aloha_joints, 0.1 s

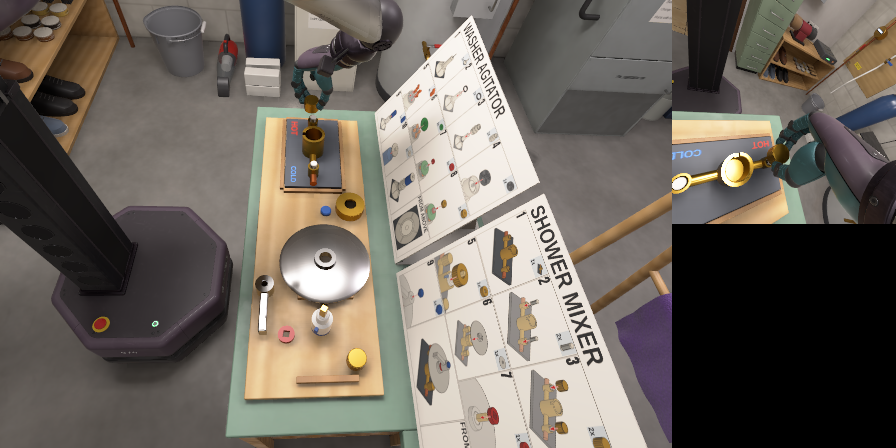R joints 22 92 51 61 -33 73 -126, 531 83 118, 0 0 -100, -79 61 0, 23, tips 15 27 124, 24 65 126, 7 64 125, -10 43 56, -22 42 51. Torso joints 899. Base. Camera 506 -571 668, 10 53 -84, 100 -4 9
[0.385, 1.599, 0.882, 1.056, -0.577, 1.277, -2.203, 0.24, 0.015, 0.027, 0.124, 0.024, 0.065, 0.126, 0.007, 0.064, 0.125, -0.010, 0.043, 0.056, -0.022, 0.042, 0.051, 0.899, 0.000, 0.000, 0.000]

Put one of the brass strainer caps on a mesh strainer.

[0.263, 1.659, 0.869, 0.909, -0.631, 1.397, -2.366, 0.09, 0.017, 0.045, 0.119, 0.022, 0.056, 0.123, 0.006, 0.057, 0.122, -0.010, 0.043, 0.056, -0.021, 0.041, 0.051, 0.899, 0.000, 0.000, 0.000]
